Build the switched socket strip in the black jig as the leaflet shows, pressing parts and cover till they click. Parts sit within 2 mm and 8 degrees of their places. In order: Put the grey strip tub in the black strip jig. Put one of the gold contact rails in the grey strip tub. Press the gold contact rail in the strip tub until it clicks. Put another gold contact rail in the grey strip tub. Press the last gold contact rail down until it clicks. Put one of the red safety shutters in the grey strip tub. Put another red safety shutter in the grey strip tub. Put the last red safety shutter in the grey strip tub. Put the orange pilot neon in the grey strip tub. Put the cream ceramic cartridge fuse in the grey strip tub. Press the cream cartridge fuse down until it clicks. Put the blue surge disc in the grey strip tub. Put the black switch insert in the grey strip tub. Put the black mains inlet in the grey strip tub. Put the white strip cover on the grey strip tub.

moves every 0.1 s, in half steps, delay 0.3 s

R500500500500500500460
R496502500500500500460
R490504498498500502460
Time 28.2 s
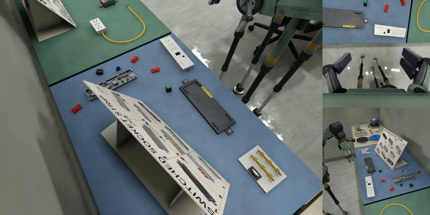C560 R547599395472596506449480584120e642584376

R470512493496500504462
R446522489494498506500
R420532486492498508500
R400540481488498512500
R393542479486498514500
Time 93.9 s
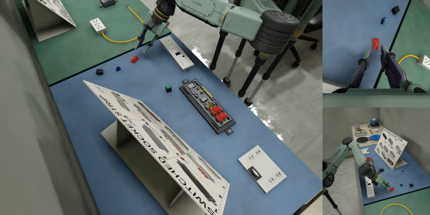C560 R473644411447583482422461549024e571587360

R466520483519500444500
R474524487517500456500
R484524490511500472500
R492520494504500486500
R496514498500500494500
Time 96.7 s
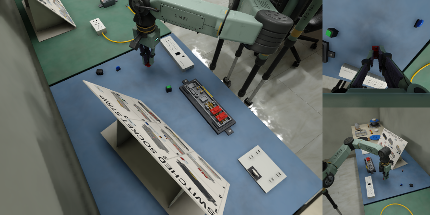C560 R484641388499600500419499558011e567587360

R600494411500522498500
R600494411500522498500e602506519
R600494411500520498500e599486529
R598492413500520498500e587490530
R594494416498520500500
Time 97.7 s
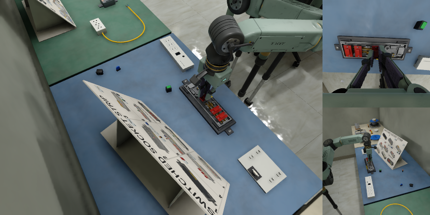C560 R534638343499600501446499584011e619593366

hold
hold
hold
hold
hold
hold
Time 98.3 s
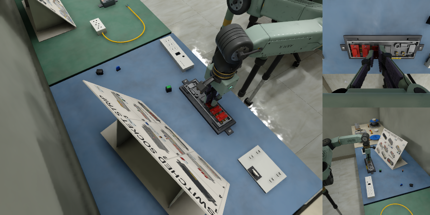C560 R538640340500600500448500586011e623591369

R500502500
R500504500
hold
R500504500
R500506500
R500508500
R500508500
R502508500
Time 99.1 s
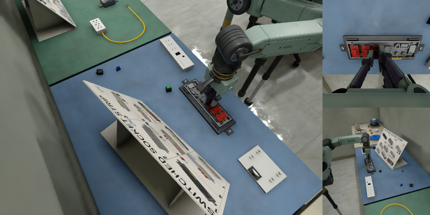C560 R538641340500600500448500586011e623591369

R500508500
R500506500
hold
hold
R500502500502500500510
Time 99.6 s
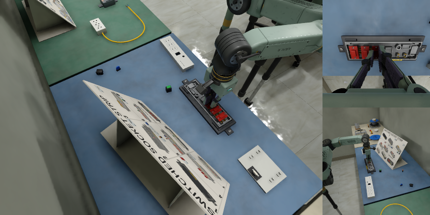C560 R538643340500600500448500585011e623592369

hold
hold
hold
R500496500
R498488500
R486478504498500504500
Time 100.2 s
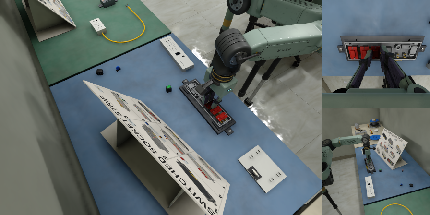C560 R538643340500600501448499586021e623593368

R468476509494498508500
R442480514490498514500
R411490522485498520500
R391498527483498524500
R387500529483496526500
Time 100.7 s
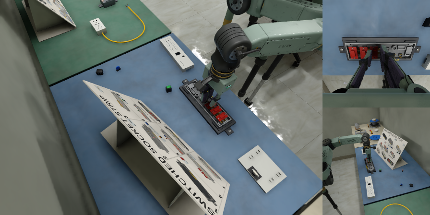C560 R535640341497600499448499585021e622591368

R383500531483496528500
R383500531481496528500
R383500529481496528500
R379500531481498530500
R379500529481498530500e428514480
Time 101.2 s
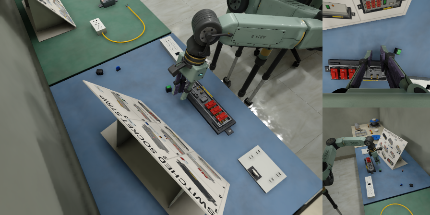C560 R508639348478596485445501584021e611591364

R383502529483498528500
R391502529485498526500
R403502526485498524500
R430500518487498520500
R460500509
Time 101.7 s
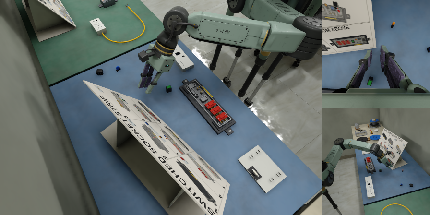C560 R477639355457585469443501582021e593592359

R482500504498500506500
hold
hold
hold
hold
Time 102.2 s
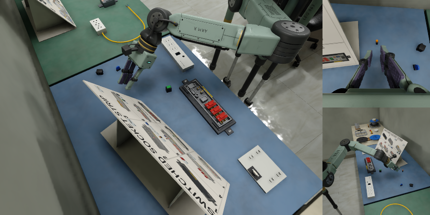C560 R461639360447576462442499581021e581594357

hold
R496500496
R488502492500500498500
R472506481502500494500
R459510471504498492500
R453514467506498490500
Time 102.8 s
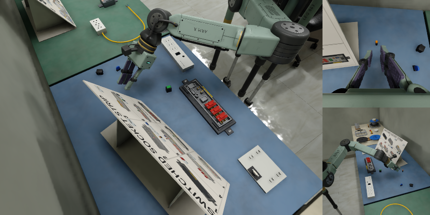C560 R461639359446575462442499581021e581594357

R453520469506500490500
R465526477504500494500
R480530485502500496500
R492526492
R498518498
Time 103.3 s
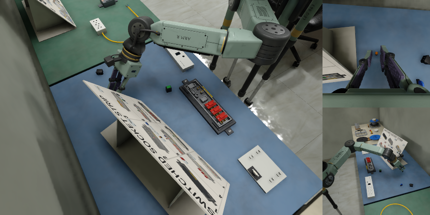C560 R450643352453581466441500581021e569595358

R500512500
hold
hold
R500500500500500500479
hold
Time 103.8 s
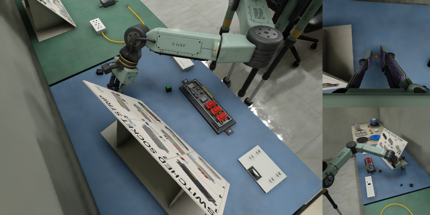C560 R448648351454582466441500581021e566598358

hold
hold
hold
hold
hold
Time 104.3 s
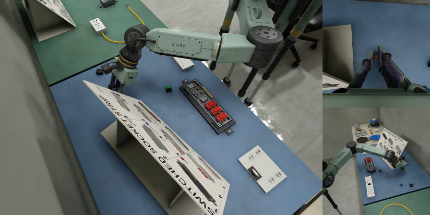C560 R448648351454582466441500581008e566598358

hold
hold
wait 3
R500496500
R500490500
R500472500
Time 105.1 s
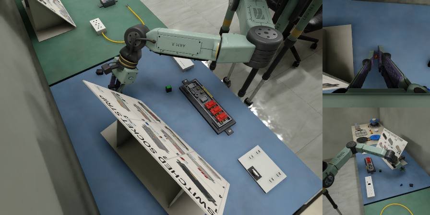C560 R448648351454582466441500581008e566598358

R504454500
R516438500
R536434501500498500500
R572452504500494500500
R602478507502490500500
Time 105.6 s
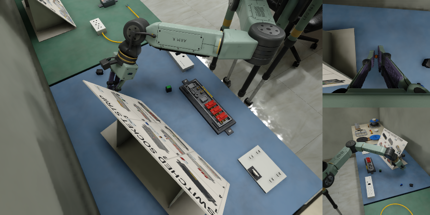C560 R449641351454582466441500581008e566596358

R616496507502484498500
R616502507502480496500
R620506505502476496500
R620506501502472498500
R618504499502472498500
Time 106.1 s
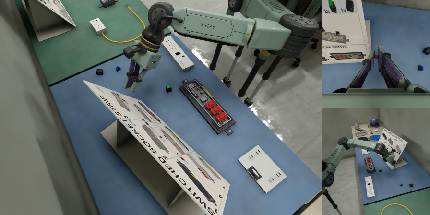C560 R471633352456582462434500576008e584590358

R618500499500472498500
R620500499500476500500
R618500499500478500500
R612506499500484500500
R600510501500490498500
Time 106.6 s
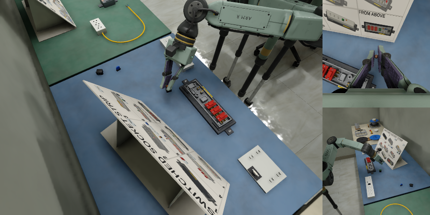C560 R502633352467582453419500558008e609587364

R570522500
R538534499
R514530498500498500500
R504518500
hold
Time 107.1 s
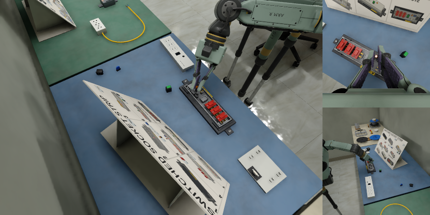C560 R526636352471582450413500550008e633591375

hold
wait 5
R498502502
R498504502500500498500
R498504502
R500504500
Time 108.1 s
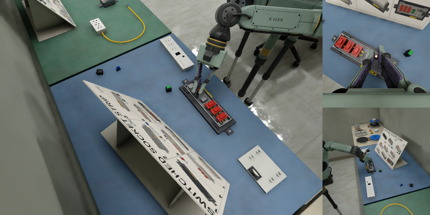C560 R527639352472582450413500549008e635593376

R500506500
R500506500
R500506500
R500506500
R500506500
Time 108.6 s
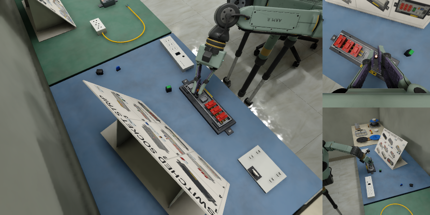C560 R527640352472582450413501549008e634593375

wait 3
R500508500
hold
hold
R500506502
R502506500
R502506498
R500508498
hold
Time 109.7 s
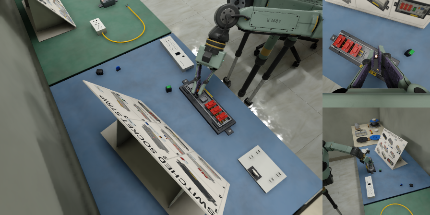C560 R527641352472582449413501549008e634594375

R498506498
hold
R496506498
R496506500
R498506502
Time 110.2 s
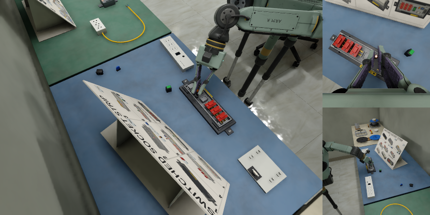C560 R527641352472582450413501549008e634594375

R500506504
R502508504
hold
R504506504
R506506504
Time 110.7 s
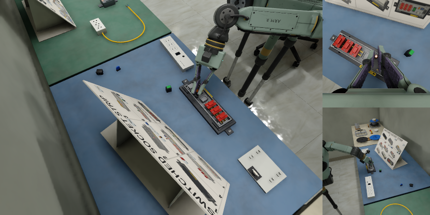C560 R527641352472581449413501549008e634593375

R506508500
hold
R502508494
R504506492
R502506492
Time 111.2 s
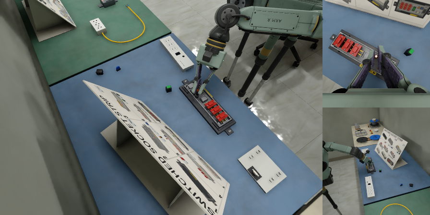C560 R527641353471581450413500549008e635594376

R500508492
R498506494
R496506496
R494506496500500500500
R498504498
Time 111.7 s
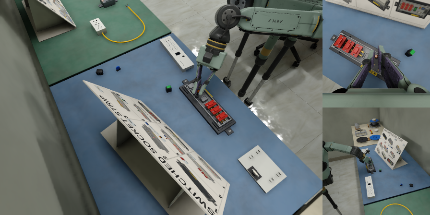C560 R527641352472582450413500549008e635594376

R502502500
R502504500
R502508500
R500510500
R500512500
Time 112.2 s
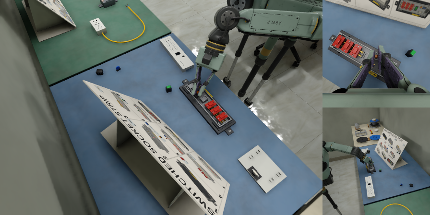C560 R527642352472582450413500549008e634594375

R500514500
R500514500
R500514500
hold
hold
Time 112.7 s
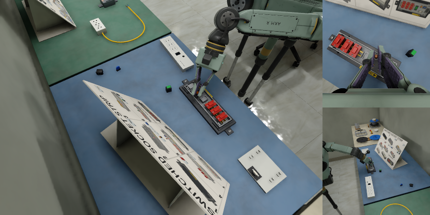C560 R527643352472581449413500549008e635595375

R500512500
R500512500502500500500
R500502498500500500500
hold
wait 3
R498502500500500500510
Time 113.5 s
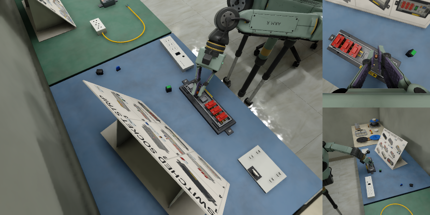C560 R527643352471581449413500549008e635595375

hold
hold
hold
R502494500
R502486500
R502470498
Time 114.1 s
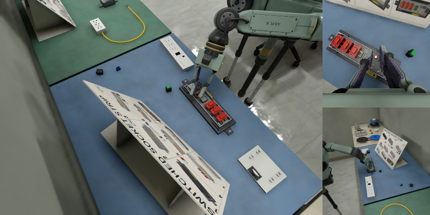C560 R527643352471581449413500549018e634595375

R502452496
R510450484498502496500
R523468469494506492500
R541488445490510486519
R558500421489512480500
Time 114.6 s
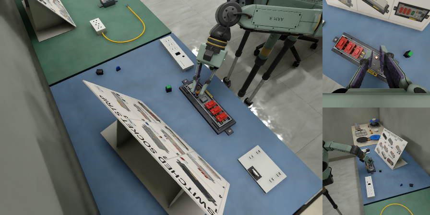C560 R527637351471581449413500549018e635592376

R568506408487514478500
R575510400485516476500
R575510402487516474500
R577508402487516474500
R577508400485516474500
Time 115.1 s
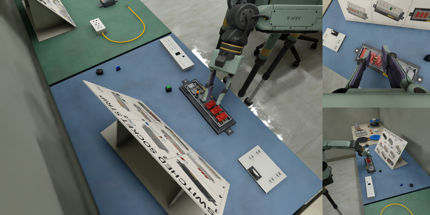C560 R539633335478580445419517556032e642592382

R575510402487514474500
R570508406487514474500
R560508422489512478500
R546508441492508484500
R527512465494504490500
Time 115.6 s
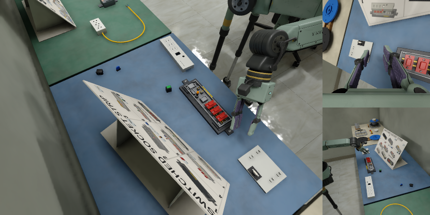C560 R559636309488578438435541564037e647592387

R508510484
R502506496498500498500
hold
hold
hold
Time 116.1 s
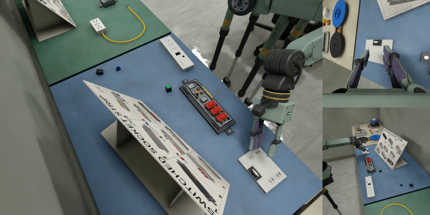C560 R569638296494575434445553565037e647593388

hold
R498500498506500500500
R498504492512500500500
R497508478528500497500
R495514468544500495500
R491514462556500495500
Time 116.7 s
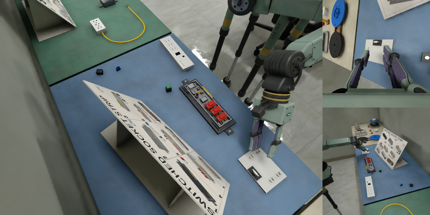C560 R569638295494576436446551566037e647593387

R491516458562500496500
R491520460558500496500
R493530464550500495500
R495532472538500497500
R498528484522500497500
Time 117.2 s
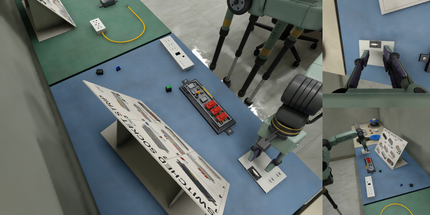C560 R567642286497597476447519583037e629591373

R500520492510500498500
R502512496
R502504498498498498483
hold
hold
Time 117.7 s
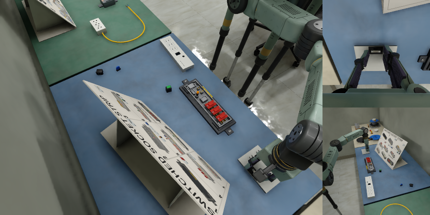C560 R566649281499600501448498585037e608596361

R502500498500500500500
hold
R500500500
R498500500500500500493
R500500500500500500504
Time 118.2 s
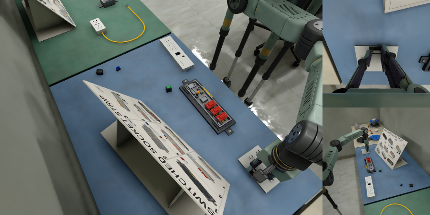C560 R566649281500600500447500585024e608596361

hold
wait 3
R500490500
R498480504
R491462520
R483454538
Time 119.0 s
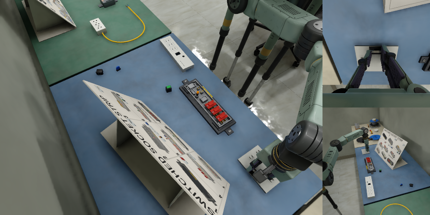C560 R566649281500600500448500585024e608597361

R470462567
R460480591
R453494605
R449496611
R449498615
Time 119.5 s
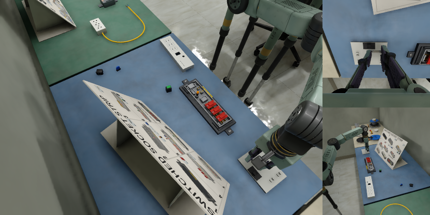C560 R563640289500600499447500585024e612591364

R449498617
R447498617
R447498617
R449498615
R449498617
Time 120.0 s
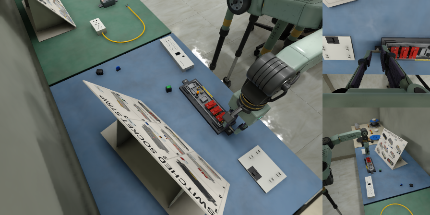C560 R550639317500600499448501585024e623587370

R449498611502498500500
R453502601
R464510577
R477518549
R489520522
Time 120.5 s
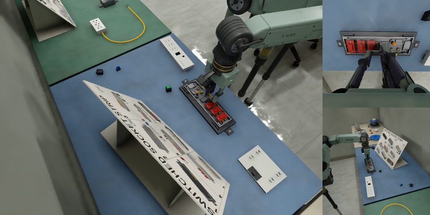C560 R537639347500600499447501585024e624582372

R496518508
R498510502
hold
hold
hold
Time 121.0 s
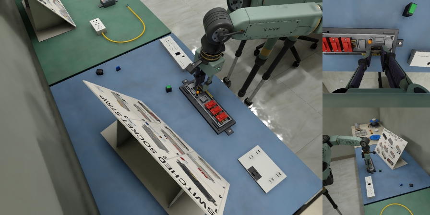C560 R532643359500600500447500585024e621582371

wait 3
R502502498
R502504496
R502506496
R502506498
R502506500
R500506500500500502500
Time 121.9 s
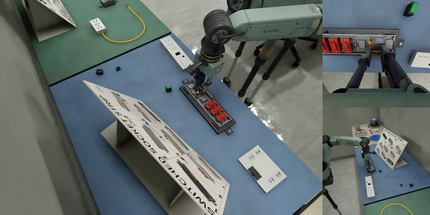C560 R532643359500600500447500585024e621582371

R500506500
R500506500
hold
hold
R500502500500500500510
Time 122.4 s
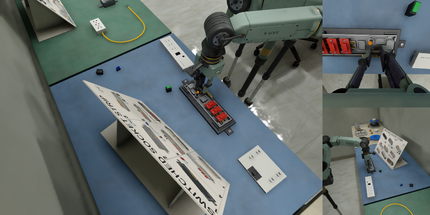C560 R532645359499600500447499585024e622583371

R500502500500500500507
hold
hold
hold
hold
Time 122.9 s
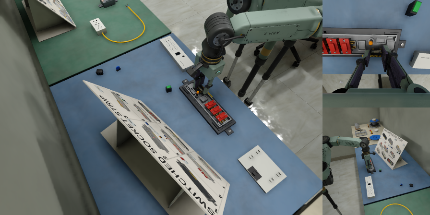C560 R532645359499600500447499585031e622583371

R500496500500500498500
R500488500500502498500
R502486498
R506490496
R510496492
R514498488
R514500488
